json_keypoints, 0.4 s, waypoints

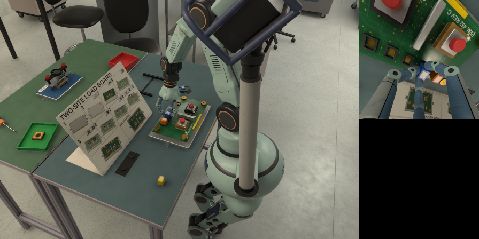R 279 -153 66, 3 12 -99, 17 98 12, 16, tips 0 -5 145, 20 9 146, -18 10 145. Base. Camera 11 847 987, 15 -71 -68, -98 -22 1
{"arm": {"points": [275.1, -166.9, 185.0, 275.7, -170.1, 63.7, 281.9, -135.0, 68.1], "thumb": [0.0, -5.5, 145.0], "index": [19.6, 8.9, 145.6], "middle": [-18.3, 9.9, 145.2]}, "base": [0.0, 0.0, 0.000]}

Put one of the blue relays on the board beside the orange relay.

{"arm": {"points": [276.1, -165.0, 173.9, 277.7, -160.7, 53.6, 281.2, -140.8, 56.0], "thumb": [0.0, 6.4, 138.0], "index": [0.6, 0.4, 136.3], "middle": [-0.5, 0.6, 136.6]}, "base": [0.1, 0.2, 0.000]}
